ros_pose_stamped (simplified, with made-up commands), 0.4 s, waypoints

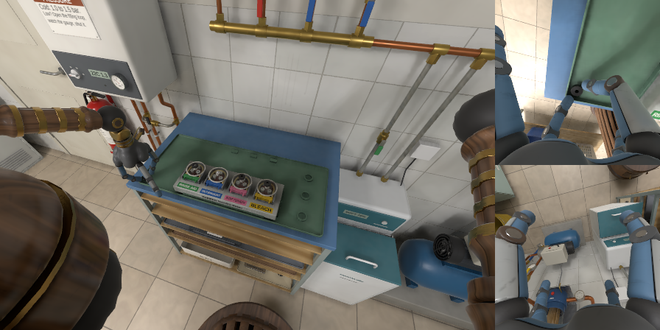R 517 -704 260, 0 0 -100, 84 54 0, 195, tips 0 -110 179, 109 0 179, 0 109 179, -109 0 179. L 490 607 33, 0 0 -100, 87 -50 0, 31, tips 0 25 179, 146 0 158, 0 -25 179, -145 0 158. Base. Camera 111 27 710, 63 21 -75, 32 -95 0
right_pose: {position: {x: 0.5167, y: -0.7037, z: 0.2601}, orientation: {x: -0.479, y: -0.878, z: 0.001, w: 0.001}}
right_gripper: {position: 0.1954}
right_thumb: {thumb_x: 0.0000, thumb_y: -0.1096, thumb_z: 0.1789}
right_index: {index_x: 0.1094, index_y: 0.0000, index_z: 0.1790}
right_middle: {middle_x: 0.0000, middle_y: 0.1094, middle_z: 0.1790}
right_ring: {ring_x: -0.1094, ring_y: 0.0000, ring_z: 0.1790}
left_pose: {position: {x: 0.4903, y: 0.6071, z: 0.0330}, orientation: {x: 0.866, y: 0.500, z: -0.001, w: 0.001}}
left_gripper: {position: 0.0311}
left_thumb: {thumb_x: 0.0000, thumb_y: 0.0255, thumb_z: 0.1787}
left_index: {index_x: 0.1456, index_y: 0.0000, index_z: 0.1576}
left_middle: {middle_x: 0.0002, middle_y: -0.0252, middle_z: 0.1787}
left_ring: {ring_x: -0.1454, ring_y: 0.0000, ring_z: 0.1578}
base: {forward: 0.0000, left: 0.0000, turn_left: 0.000}

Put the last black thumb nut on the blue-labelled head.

right_pose: {position: {x: 0.5165, y: -0.7040, z: 0.2600}, orientation: {x: -0.479, y: -0.878, z: 0.001, w: 0.001}}
left_pose: {position: {x: 0.4959, y: 0.6032, z: 0.0232}, orientation: {x: 0.866, y: 0.500, z: 0.000, w: 0.001}}
left_gripper: {position: 0.0317}
left_thumb: {thumb_x: 0.0000, thumb_y: 0.0256, thumb_z: 0.1787}
left_index: {index_x: 0.1455, index_y: 0.0000, index_z: 0.1577}
left_middle: {middle_x: 0.0002, middle_y: -0.0255, middle_z: 0.1787}
left_ring: {ring_x: -0.1457, ring_y: 0.0000, ring_z: 0.1575}
base: {forward: 0.0001, left: 0.0000, turn_left: 0.000}
